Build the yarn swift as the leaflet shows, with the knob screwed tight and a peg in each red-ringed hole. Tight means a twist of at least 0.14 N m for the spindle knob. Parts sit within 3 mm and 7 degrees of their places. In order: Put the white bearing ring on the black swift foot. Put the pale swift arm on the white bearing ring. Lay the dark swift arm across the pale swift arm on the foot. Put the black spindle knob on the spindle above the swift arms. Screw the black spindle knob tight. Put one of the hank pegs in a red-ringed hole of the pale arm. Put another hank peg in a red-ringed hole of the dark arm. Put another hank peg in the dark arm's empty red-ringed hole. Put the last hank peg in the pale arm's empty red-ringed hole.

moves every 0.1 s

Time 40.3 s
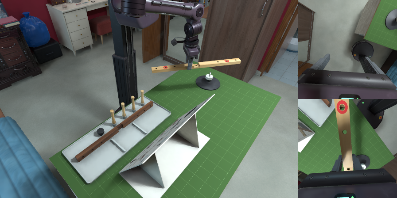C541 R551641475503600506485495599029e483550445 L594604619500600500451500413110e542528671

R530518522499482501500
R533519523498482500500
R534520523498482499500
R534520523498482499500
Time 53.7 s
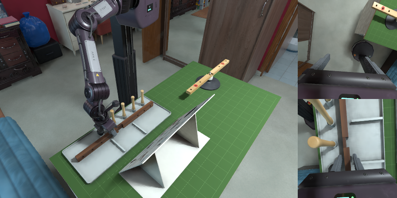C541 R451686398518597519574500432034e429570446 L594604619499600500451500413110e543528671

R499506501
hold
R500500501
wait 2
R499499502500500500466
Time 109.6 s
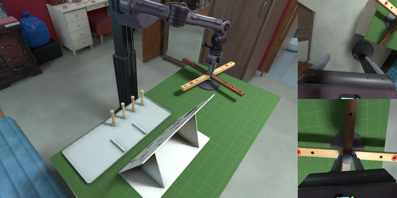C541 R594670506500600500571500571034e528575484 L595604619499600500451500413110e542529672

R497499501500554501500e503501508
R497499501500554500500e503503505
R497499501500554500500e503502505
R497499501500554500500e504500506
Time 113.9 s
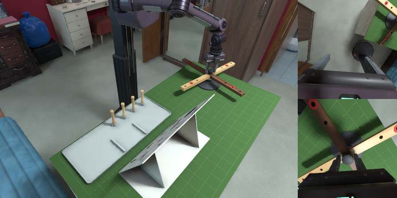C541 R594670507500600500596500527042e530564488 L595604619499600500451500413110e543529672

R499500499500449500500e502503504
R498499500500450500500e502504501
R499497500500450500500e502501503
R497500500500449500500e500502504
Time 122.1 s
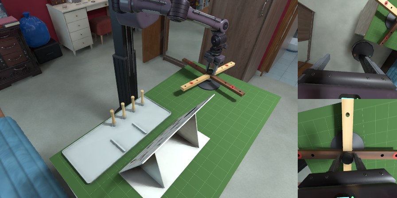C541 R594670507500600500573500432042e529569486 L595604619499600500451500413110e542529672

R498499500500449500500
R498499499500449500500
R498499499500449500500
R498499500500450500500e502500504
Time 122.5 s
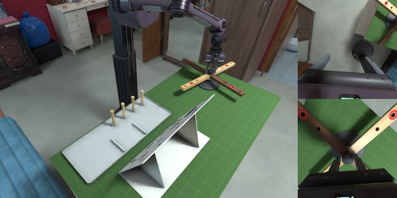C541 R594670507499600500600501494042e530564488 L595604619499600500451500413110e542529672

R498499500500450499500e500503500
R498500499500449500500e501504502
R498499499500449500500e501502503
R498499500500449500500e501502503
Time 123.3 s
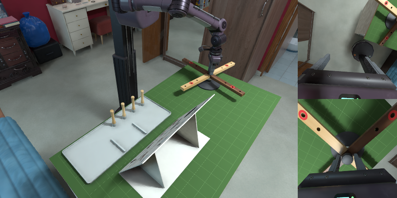C541 R594670507500600499506501600042e530564488 L595604619499600500451500413110e542529672

R498499500501449500500e501502502
R498499499501450500500e501501502
R498499499500450500500e501503503
R498500500500449500500e501504504
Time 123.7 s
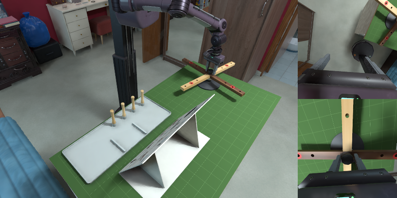C541 R594670507500600500434500575042e530565488 L595604619499600500451500413110e543529672

R498499500500449500500e502502503
R498499500500449500500e502501504
R498499499500449500500e502500504
R499499499500449500500
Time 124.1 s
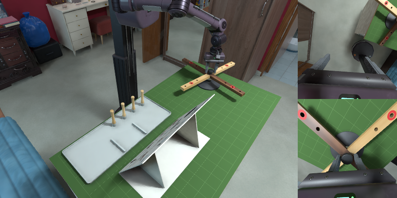C541 R594670507500600500400500497042e530564488 L595604619499600500451500413110e543529672

R498499500500449500500
R498499500500461500500
R498499500500482500500
hold
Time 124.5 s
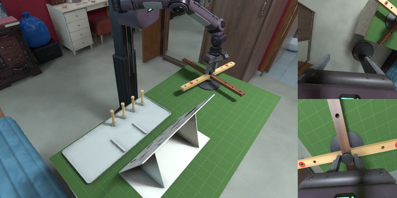C541 R594670507500600500412500452042e530560490 L595604619499600500451500413110e543529672

hold
R498499499500501500460
R498499499500500500460
R498499499500500500460
R499499499500500499462
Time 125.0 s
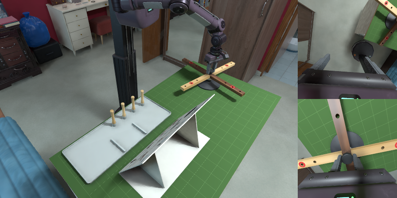C541 R594670507500600500412500453034e531560491 L595604619499600500451500413110e543529672

R498500499
hold
R498500499500504500500
R498500499500523500500
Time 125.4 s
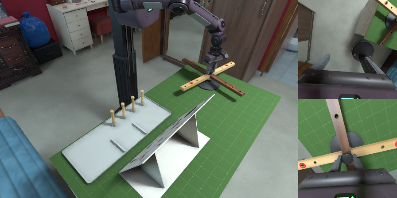C541 R594670507500600500411499455034e531560490 L595604619499600500451500413110e543529672

R498500499500542499500
R498500499500550499500
R498500499500549499500
R498500499500531499500
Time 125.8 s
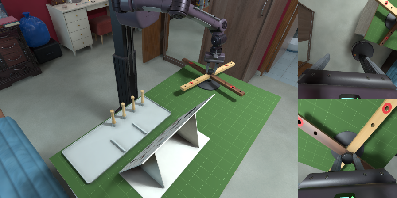C541 R594670507500600500403500525035e530565488 L595604619499600500451500413110e543529672

R497500499500512500500
hold
hold
R497500500500503500514
R497500500500503500509
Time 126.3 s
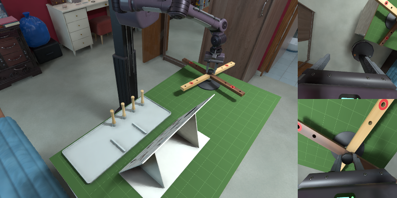C541 R594670507500600500404500528034e529566487 L595604619499600500451500413110e543529672

hold
hold
hold
hold
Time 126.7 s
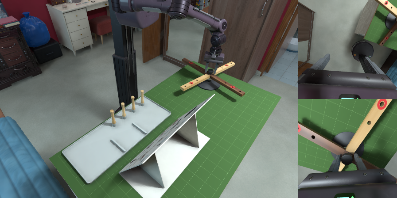C541 R594670507500600499405500530043e529566487 L595604619499600500451500413110e543529672

hold
R499499500
R499496500
R498490500
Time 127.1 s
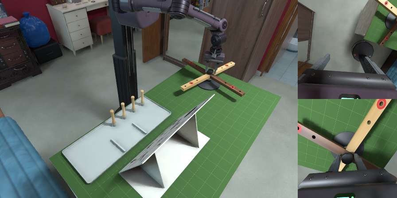C541 R594670507500600499405500531043e529566487 L595604619499600500451500413110e543529672

R497485499500501500500
R494482497500504500500
R490483495501507501500
R487488494501511501500
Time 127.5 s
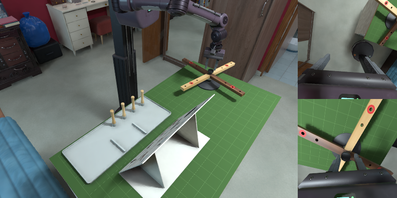C541 R592662505499600500408499538043e528562483 L595604619499600500451500413110e542529672

R484494493500515501500
R481498491500517502500
R479500490500518502500
R479500491500518501500
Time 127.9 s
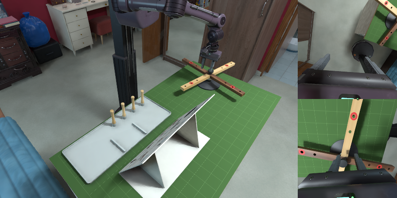C541 R584662502497600500421497561043e524561476 L595604619499600500451500413110e543529672

R480500491500518501500
R480499491501519502500
R480500491501518502500
R480500490500518502500
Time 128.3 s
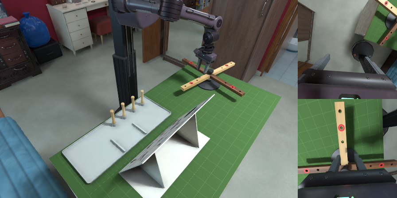C541 R576662498495600502441495581043e518563467 L595604619499600500451500413110e543529672

R480500490500518502500
R480500491500518501500e488500487
R480500491500518501500e488497488
R481499491501518501500e487500488
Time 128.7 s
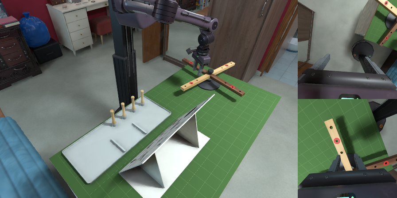C541 R567662494494600504467494594043e512563461 L595604619499600500451500413110e542529672

R481499491501518502500e487502488
R482499491501518502500
R483499492501518503500
R484499492502518503500
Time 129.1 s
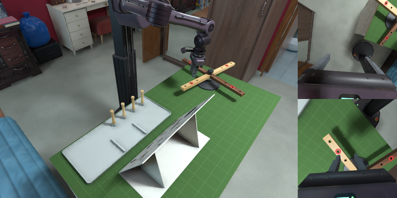C541 R561662490492599507491492599043e505564455 L595604619499600500451500413110e543529672

R484499492502518503500e488500491
R485498491502518503500e489493492
R485497492502518503500e488496492
R485498492502518503500e487503493
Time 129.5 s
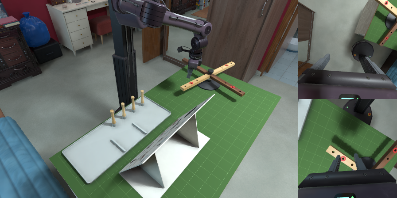C541 R554661486490599513523489597043e499563451 L595604619499600500451500413110e543529672

R485498492502517503500e486503492
R486498492502517503500
R486498492502518503500
R486498492502518503500
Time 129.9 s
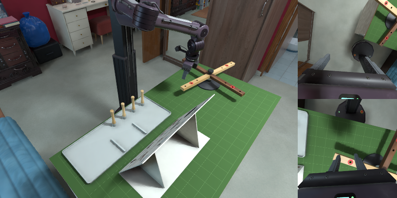C541 R548661483490598519549488586043e492564446 L595604619499600500451500413110e542529672

R486498492502518503500
R485498492502518503500
R485498492502518503500
R486498492502518503500
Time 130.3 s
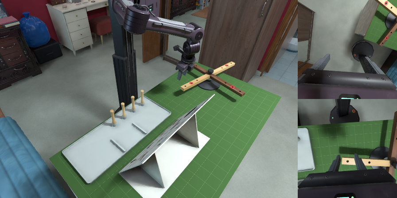C541 R543660479492597524572489569043e483566443 L595604619499600500451500413110e542529672

R486498492502517502500
R485498491502517502500
R483498491502518503500
R480498491502518503500
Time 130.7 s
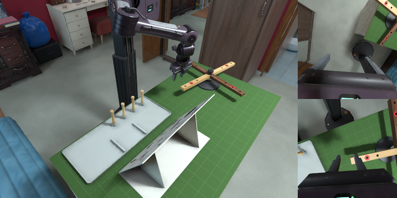C541 R536659475495596529588490546043e473567440 L595604619499600500451500413110e543529672

R477498490503518502500
R474498489503518501500
R473498490503518501500
R473497490503518501500
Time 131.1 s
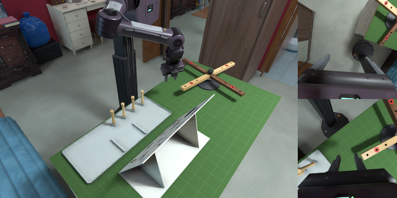C541 R526658471501594533597491523043e456568439 L594604619499600500451500413110e543529671

R473497489502518501500
R473497489502518501500
R473498489503517502500
R473498489503517502500
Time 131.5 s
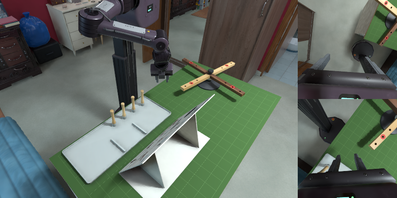C541 R513657465510593536599493492043e438568442 L594604619499600500451500413110e543529671

R473497489503518501500
R473497489503518501500
R472498489502518501500
R473498489502518501500
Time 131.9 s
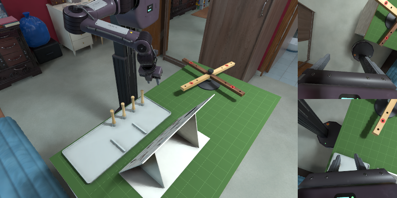C541 R501656460519592535593495464043e422568449 L594604619499600500451500413110e543529671

R474497489503518502500
R474497489503517502500
R476501490502516501500
R479506492502513501500
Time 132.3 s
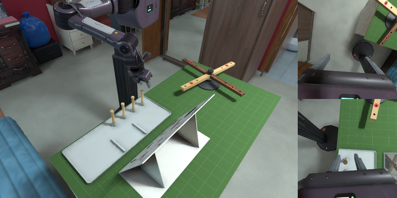C541 R491656455525591533581499441043e410566458 L594604619499600500451500413110e543529671

R485508494501509501500
R491510496501505500500
R496508499500503500500
R498503500
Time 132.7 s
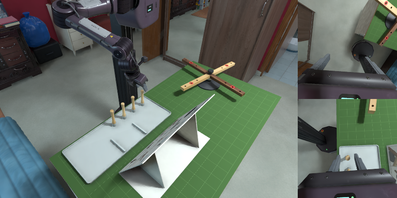C541 R487660453527591532576500435043e407566460 L594604619499600500451500413110e543529671

R499500501500500500500
hold
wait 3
R501499501
R501499502
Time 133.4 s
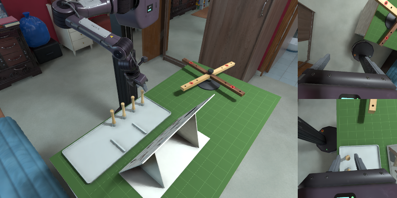C541 R487660453527591532576500435043e407566460 L594604619499600500451500413110e543529671

hold
hold
hold
R499502500500500500493
R499505500
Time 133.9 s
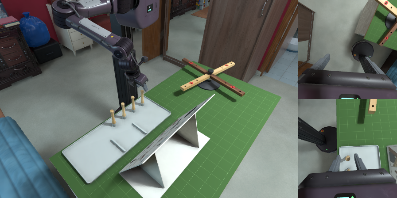C541 R488660454527591532576500435043e407566460 L594604619499600500451500413110e543529671

R499509501
R499512501e504504496
R499512500
R499511500
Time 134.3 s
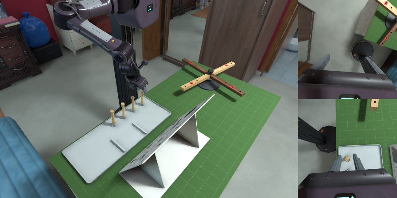C541 R488665453527591532576500435036e409567459 L594604619499600500451500413110e543529671

R499509501
R500506501
hold
hold
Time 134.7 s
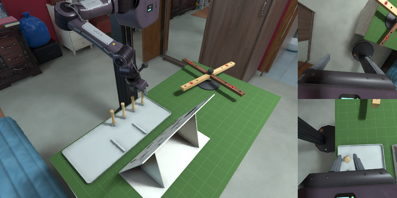C541 R488668454527591532576500435036e410567457 L594604619499600500451500413110e543529671

hold
R499500500500500500464
hold
hold
R499499501
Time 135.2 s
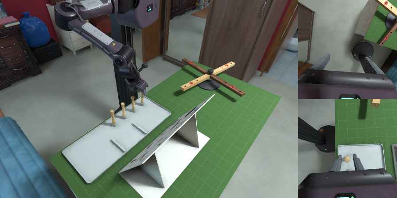C541 R488669453527591532576500435035e410567457 L594604619499600500451500413110e543529671

hold
hold
hold
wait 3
R499497501
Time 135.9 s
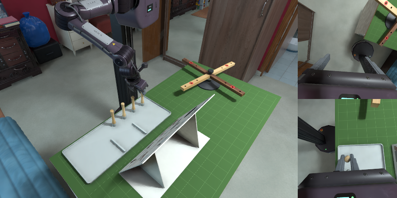C541 R488668453527591532576500435017e410567457 L594604619499600500451500413110e543529671

R499494501
R499488501
R500482501
R500480501
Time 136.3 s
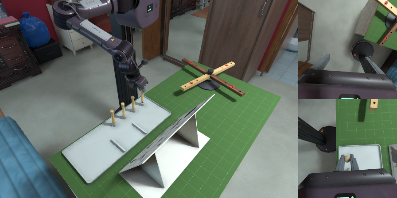C541 R488664454527591532576500435017e408566459 L594604619499600500451500413110e543529671

R499483501
R499488501
hold
hold
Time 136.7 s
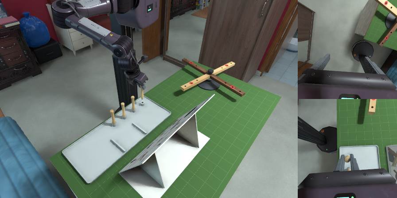C541 R487658454527591532576500435017e407566461 L594604619499600500451500413110e543529671

hold
R508497503
R518495506500501500500
R530492510
